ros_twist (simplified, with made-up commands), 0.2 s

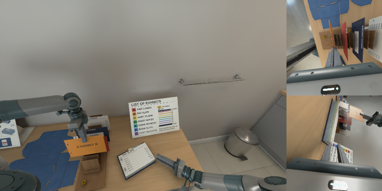R 524 71 60, 20 97 -12, 2 12 99, 25. L 377 493 245, -17 -10 -98, 84 50 -20, 1. Base. Camera 137 34 852, 75 29 -59, 36 -93 0

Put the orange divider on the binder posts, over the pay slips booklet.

right_twist: {linear: {x: -0.001, y: 0.003, z: 0.135}, angular: {x: 0.19, y: -0.44, z: 0.04}}
right_gripper: {position: 0.027}
left_twist: {linear: {x: 0.054, y: -0.029, z: 0.180}, angular: {x: -0.26, y: 0.11, z: 0.05}}
left_gripper: {position: 0.000}
cmd_vel: {linear: {x: 0.000, y: 0.000}, angular: {z: 0.00}}
